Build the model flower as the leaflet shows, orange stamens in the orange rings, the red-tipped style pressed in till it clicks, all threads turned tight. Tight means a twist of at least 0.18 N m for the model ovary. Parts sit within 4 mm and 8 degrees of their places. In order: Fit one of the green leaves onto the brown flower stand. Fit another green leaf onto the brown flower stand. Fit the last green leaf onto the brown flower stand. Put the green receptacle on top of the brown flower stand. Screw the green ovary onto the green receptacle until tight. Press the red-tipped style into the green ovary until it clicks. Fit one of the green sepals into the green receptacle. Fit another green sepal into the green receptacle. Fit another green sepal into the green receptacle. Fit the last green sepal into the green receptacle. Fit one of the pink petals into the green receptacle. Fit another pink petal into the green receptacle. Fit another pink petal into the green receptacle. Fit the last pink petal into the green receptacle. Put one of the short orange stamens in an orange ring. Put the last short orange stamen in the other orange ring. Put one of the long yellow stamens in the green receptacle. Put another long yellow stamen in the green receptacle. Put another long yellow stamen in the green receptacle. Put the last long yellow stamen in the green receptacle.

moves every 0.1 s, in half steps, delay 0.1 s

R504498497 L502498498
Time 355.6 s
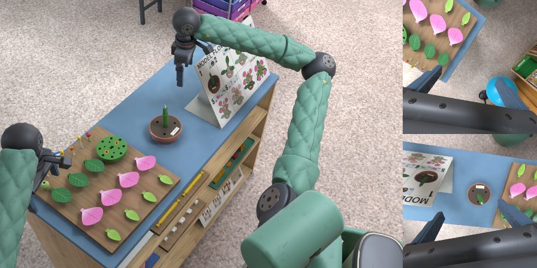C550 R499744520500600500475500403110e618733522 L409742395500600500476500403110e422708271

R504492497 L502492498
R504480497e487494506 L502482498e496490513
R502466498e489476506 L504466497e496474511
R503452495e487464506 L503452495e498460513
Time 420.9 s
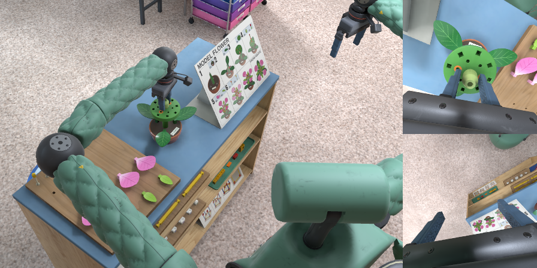C550 R635717530500600500420500440110e728706457 L482779515500600500469500405036e423712402

L501496496502394500500e512490510
L499496496502392500464
L499494496500416500500
L499498496500460500500
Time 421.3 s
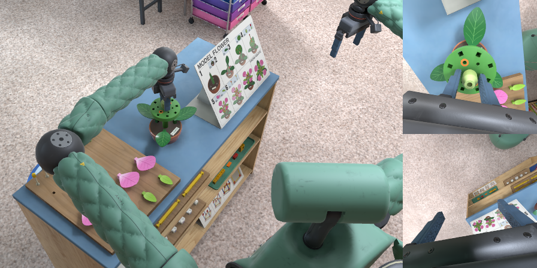C550 R635717530500600500420500440110e728706457 L482779515500600500548500412036e424708402

hold
hold
hold
L500498498500548500500e511512514
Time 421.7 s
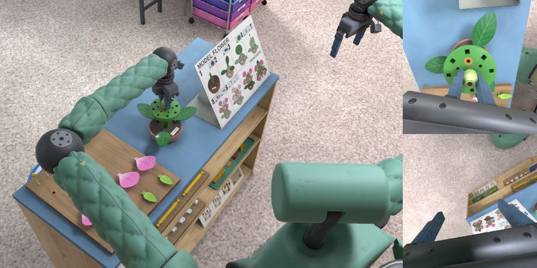C550 R635717530500600500420500440110e728706457 L482779515500600500563500422025e424708402

L500498498500594500500
L500498498500608500500e506526513
L500498498500610500500
L502498498500606500500e506522509
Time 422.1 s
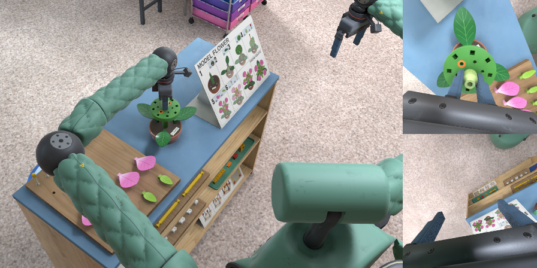C550 R635717530500600500420500440110e728706457 L482780515500600500502500400025e424710402

L501498496500606500500
L499498496500606500500e506522511
L499498496500608500500
L501498496500608500500e508520513
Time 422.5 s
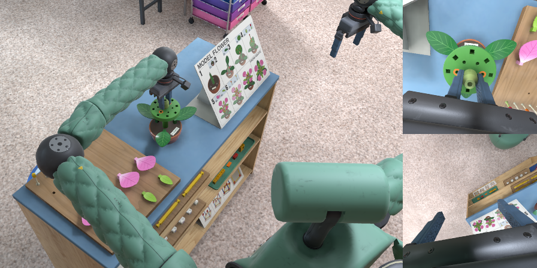C550 R635717530500600500420500440110e728706457 L482780515500600500430500429025e423713402

L501498496500606500500
L501498496500606500500e508520513
L499498496500606500500
L499498496500608500500e508516511
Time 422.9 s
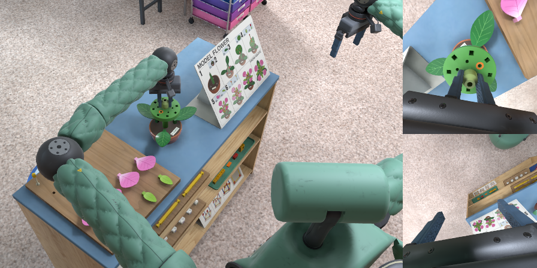C550 R635717530500600500420500440110e728706457 L482780515500600500400500501025e422716402

L499498496500608500500
L499498496500606500500e508516511
L499498496500606500500
L499498496500608500500e511514514
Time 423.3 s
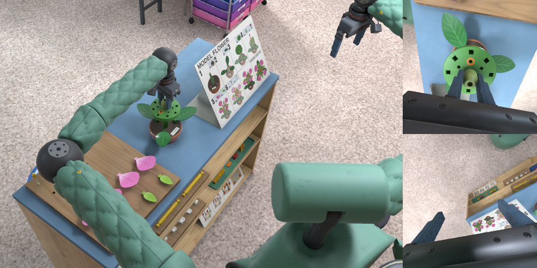C550 R635717530500600500420500440110e728706457 L482780515500600500432500573025e422718402

L499498496500606500500
L499498496500606500500
L499498496500606500500e511516514
L499498496500604500500
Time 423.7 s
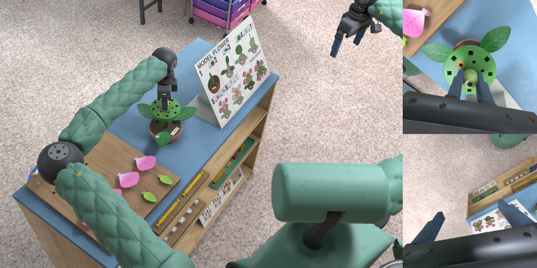C550 R635717530500600500420500440110e728706457 L482780515500600500506500600025e422721402

L500498498500608502500e513512516
L500498498500608500500
L500498498500606500500e510508510
L499498496500608502500
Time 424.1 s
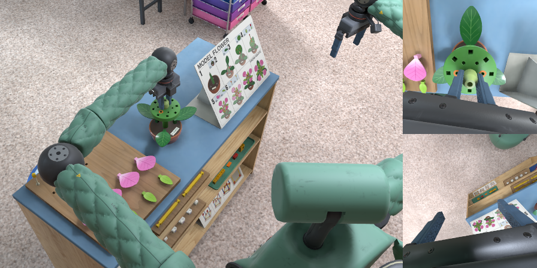C550 R635717529500600500420500440110e728706457 L482780515500600500576500565025e422722402

L499498496500608500500
L500498498500606500511e510512512
L500498498500570500500
L500498498500528500500
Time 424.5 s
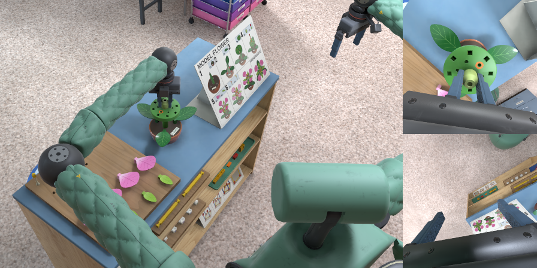C550 R635717530500600500420500440110e728706457 L482780515500600500600500494025e422723402

hold
L501496496500496500500
L501496496500462500500
L499496496502422502500e510498510
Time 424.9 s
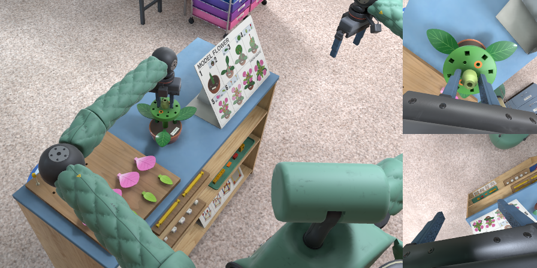C550 R635717530500600500420500440110e728706457 L482780515500600499600500493036e422723403

Re492508514 L499496496502400502500
L499494496500392500500
L500496498500392498500
L500498498500394500500e513502514
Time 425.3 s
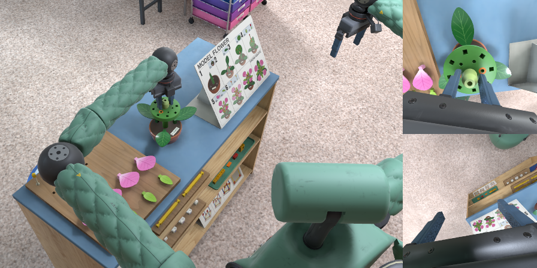C550 R635717529500600500420500440110e728705457 L482780515500600500578500563036e422722402

L500498498500394500500
L499496496500394500500e510496510
L499496496500394500500
L500494498500392500500e512494512
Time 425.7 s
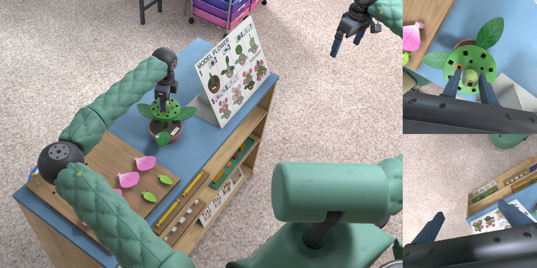C550 R635717530500600500420500440110e728705456 L482780515500600500510500600036e422721402

L500498498500392500500
L499496496500392502500
L499498496500394500500e510500510
L499498496502392500500
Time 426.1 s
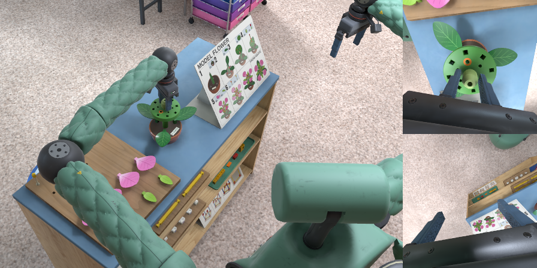C550 R635717530500600500420500440110e728705456 L482780515500600500434500575036e422719402

L499496496500394500500e512492512
L500496498500394500500
L500496498500394500500
L499498496500394500500e510498508
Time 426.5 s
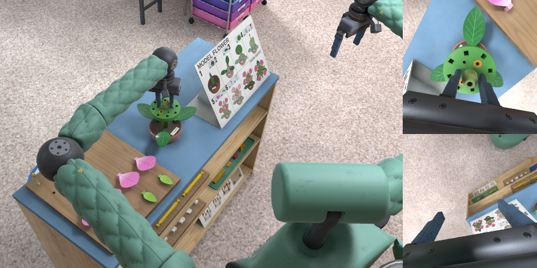C550 R635717529500600500420500440110e728705456 L482780515500600500400500505036e423717402

L499496496502392500500
L502494498502394500500e512492512
L499498496500394500500
L500496498500392500500e512492510
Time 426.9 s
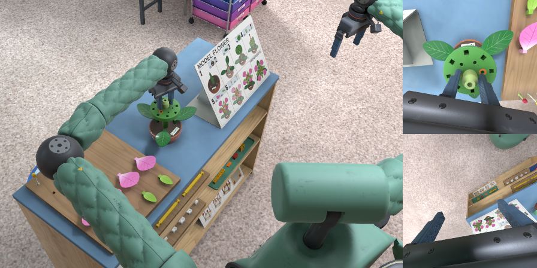C550 R635717530500600500420500440110e728705457 L482780515500600500427500431036e423714402

L500498498500394500500
L500494498502392500500e512492512
L501498496502394500500
L499496496500392500500e512494510
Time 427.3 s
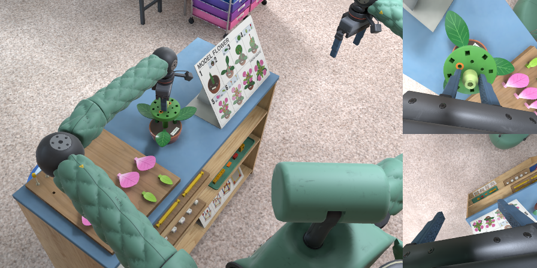C550 R635717530500600500420500440110e728705456 L482780515500600500500500400036e423711402

L499498496500392500464
L500496498500418500500e514492512
L502496498500464500500
hold
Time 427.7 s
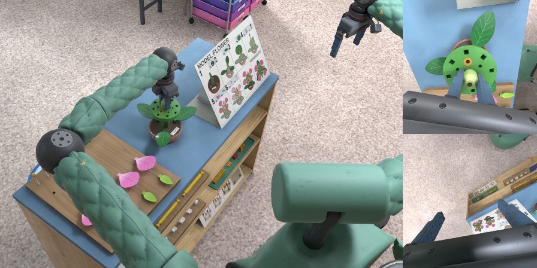C550 R635717530500600500420500440110e728705457 L482780515500600499561500421026e424708402

L499496496502500500500
hold
L500496498500500500500
hold
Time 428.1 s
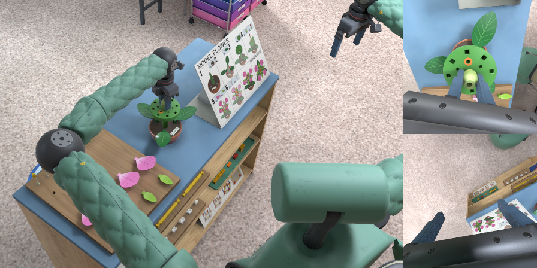C550 R635717530500600500420500440110e728706457 L482780515500600500562500422025e424708402

hold
L500496498500548500500
L499496496500594500500e504524509
L499496496500610500500
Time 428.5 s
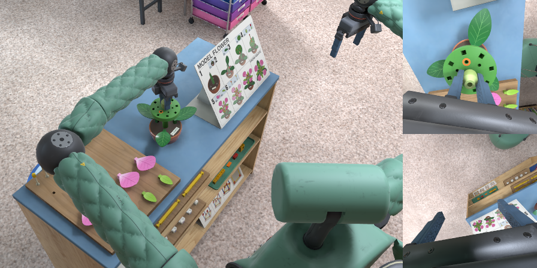C550 R635717530500600500420500440110e728706457 L482780515500600500542500409025e424709402

L499496496500608500500e506522511
L500496498500606500500
L500496498500606500500e509524515
L499496496500606500500
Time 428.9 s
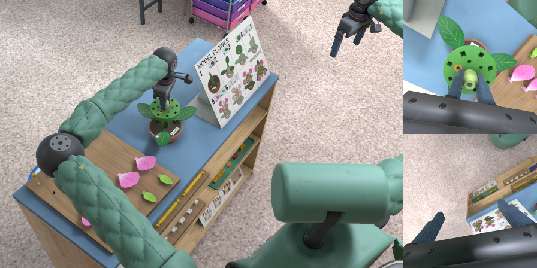C550 R635717529500600500420500440110e728705456 L482780515500600500463500407025e423712402

L499496496500606500500e508518513
L499496496500608500500
L499496496500606500500e508518513
L500496498500604500500
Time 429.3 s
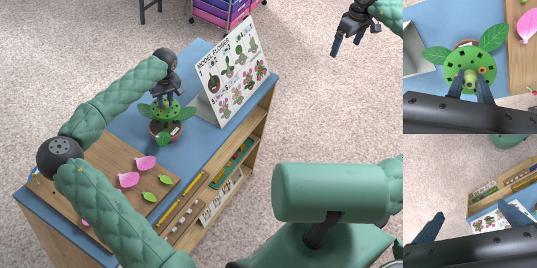C550 R635717530500600500420500440110e728705457 L482780515500600500407500462025e423715402

L500496498500608500500e511516514
L500496498500608500500
L499496496500608500500e511514514
L499496496500608500500
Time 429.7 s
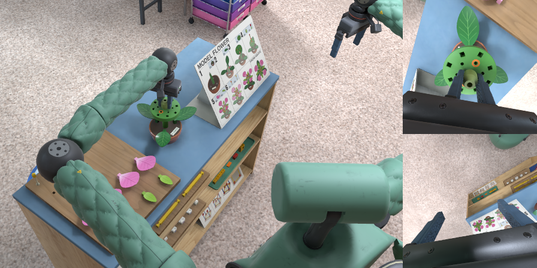C550 R635717529500600500420500440110e728705456 L482780515500600500409500541025e422718402

L499496496500606500500
L499496496500606500500e511514514
L500496498500608500500
L500496498500608502500e513512516
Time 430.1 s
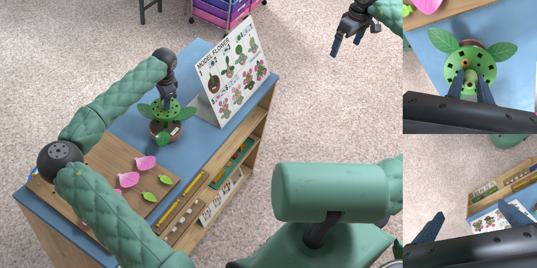C550 R635717530500600500420500440110e728705456 L482780515500600500467500594025e422720402

L499496496500606502500
L499496496500606502500e510510512
L499496496500606502500
L499496496500606502500e513508516
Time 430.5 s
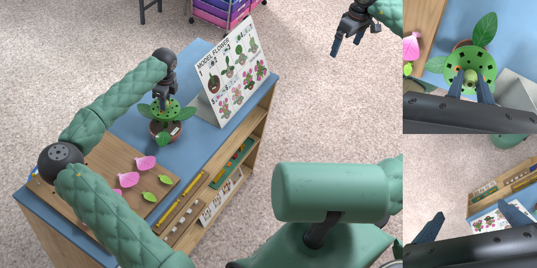C550 R635717530500600500420500440110e728705457 L482780515500600500545500589025e422722402

L500496498500606502500
L500496498500608502500
L499496496500608502500e510512512
L499496496500606502511
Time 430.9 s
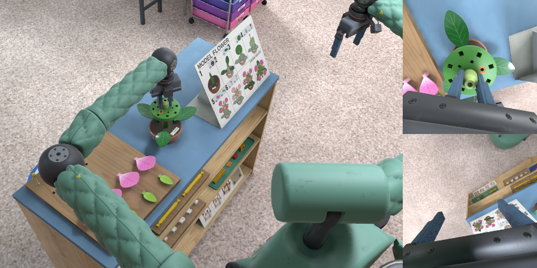C550 R635717529500600500420500440110e728705456 L482780515500600500595500530025e422724402

L499496496500570500500e510502510
L500496498500526500500
hold
L501498496500498502500
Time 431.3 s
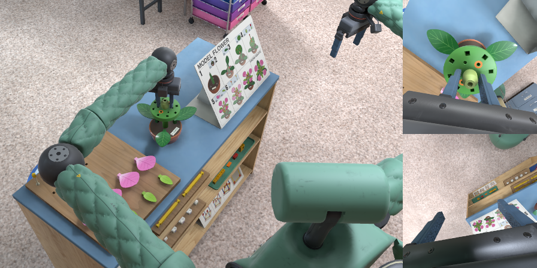C550 R635717529500600500420500440110e728705456 L482780515500600500599500489036e422723402

L499498496500464502500
L499498496502420500500
L499498496502398500500e510502512
L499496496500394500500
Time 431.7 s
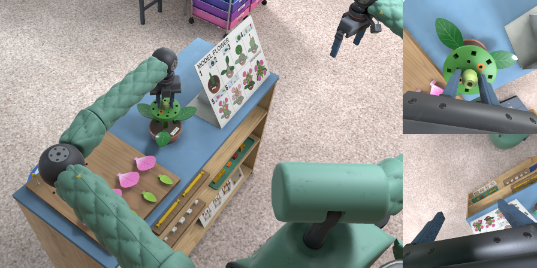C550 R635717530500600500420500440110e728705457 L482780515500600500596500527036e422723402

L500494498500394500500e513500514
L500498498500392500500
L500496498500394500500e510498508
L499498496500394500500
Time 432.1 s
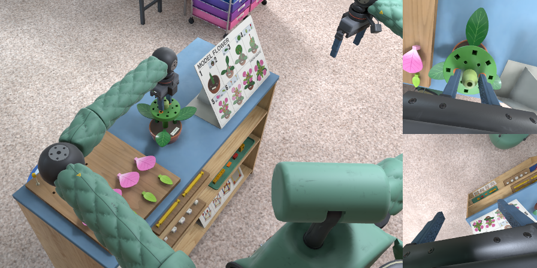C550 R635717530500600500420500440110e728705456 L482780515500600500547500588036e422722403

L499496496500392500500e510494508
L502496498502394500500
L500494498502396500500
L499498496500394500500e513498514
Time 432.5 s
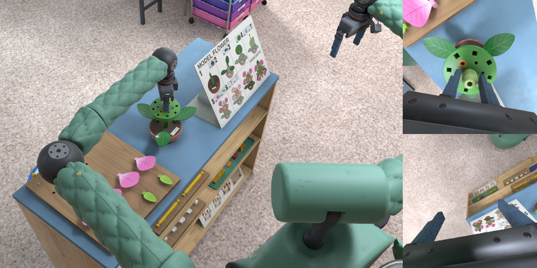C550 R635717530500600500420500440110e728705457 L482780515500600500470500595036e422720402

L499498496500392500500
L500496498500394500500e512494512
L499496496500392500500
L499494496500394500500
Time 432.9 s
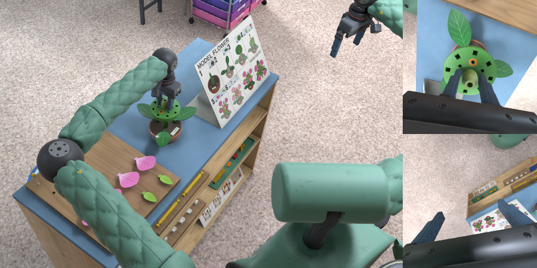C550 R635717530500600500420500440110e728705457 L482780515500600500410500543036e422718402

L499498496500394500500e512496512
L500498498502394500500
L500496498502396500500e513496514
L499496496500394500500
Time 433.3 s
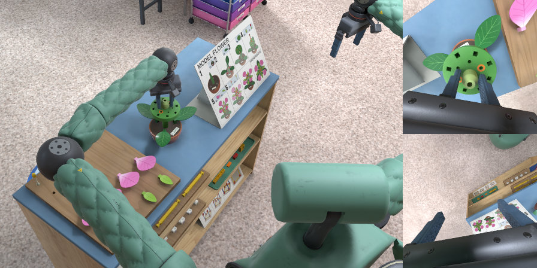C550 R635717530500600500420500440110e728705457 L482780515500600500406500465036e423716402

L499496496500394500500e512496512
L501498496502394500500
L500496498502394500500e512494512
L500496498500392500500
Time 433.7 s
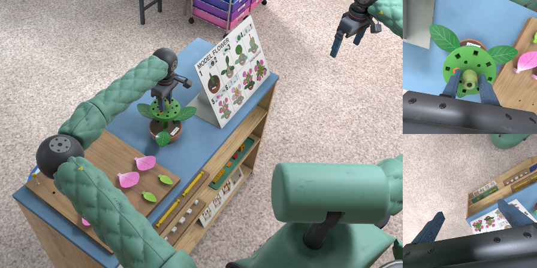C550 R635717530500600500420500440110e728706457 L482780515500600500460500408036e423714402

L500494498500394500500e512492510
L501498496502394500500
L499496496502394500500e512490510
L499498496500416500464
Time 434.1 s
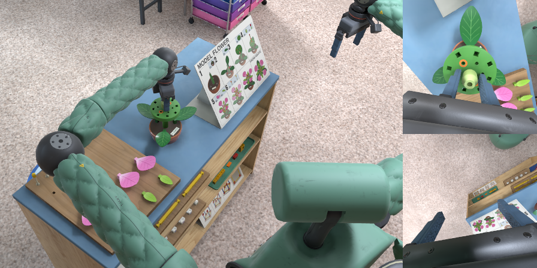C550 R635717530500600500420500440110e728705456 L482780515500600500538500408036e424710402

L500494498500460500500
L502498498500490500500
hold
hold
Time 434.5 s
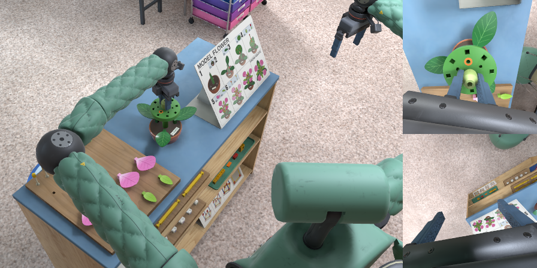C550 R635717530500600500420500440110e728705457 L482780515500600500563500422026e424709402

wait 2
L500498498500546500504
L500498498500590500500e506522511
L499498496500606500500
L500498498500608500500e506522511
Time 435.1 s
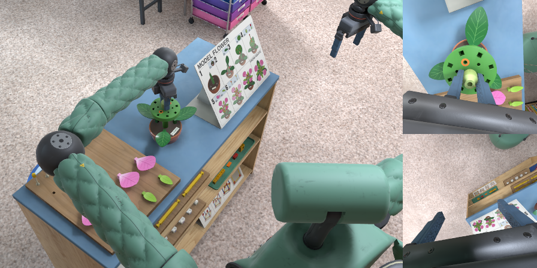C550 R635717529500600500420500440110e728705457 L482780515499600500534500406026e424710402

L500498498500606498500
L501498496500606498500e506522511
L499498496500608500500
L500498498500606500500e508520513
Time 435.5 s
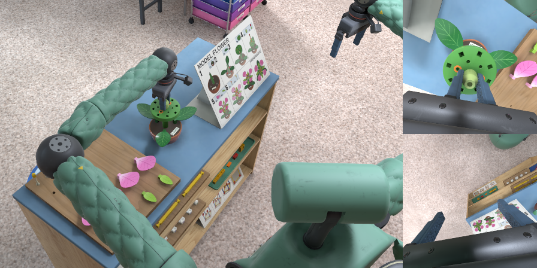C550 R635717530500600500420500440110e728705456 L482780515500600500455500410026e423713402

L500498498500608500500
L499498496500608500500e508520513
L499498496500608500500
L499498496500606500500e508516511
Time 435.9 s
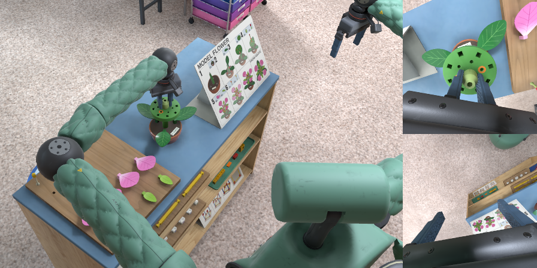C550 R635717529500600500420500440110e728705456 L482780515500600500404500470026e423716402

L499498496500606500500
L499498496500606500500
L499498496500608500500e511514514
L499498496500606500500
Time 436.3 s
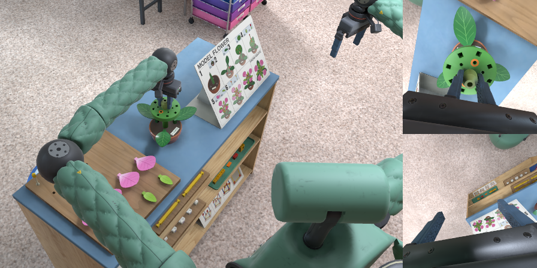C550 R635717530500600500420500440110e728705456 L482780515500600500413500549026e422719402

L500498498500608500500
L500498498500606500500e510514512
L499498496500606500500
L499498496500606502500
